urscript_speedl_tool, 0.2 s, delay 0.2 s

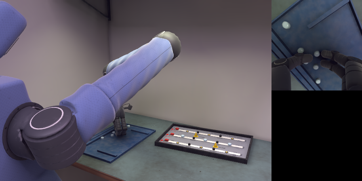R -114 620 1402, 0 100 -1, 34 -1 -94, 22, tips 0 -23 159, 15 22 160, -15 22 160. Base. Camera 635, -1 26 97, 100 3 0

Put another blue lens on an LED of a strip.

speedl(in_tool([0.000, 0.000, 0.000, 0.00, 0.00, 0.00]), a=5)
rq_move(217)
set_thumb([0.000, 0.000, 0.000])
set_index([0.000, 0.000, 0.000])
set_middle([0.000, 0.000, 0.000])
set_base([0.000, 0.000, 0.00])
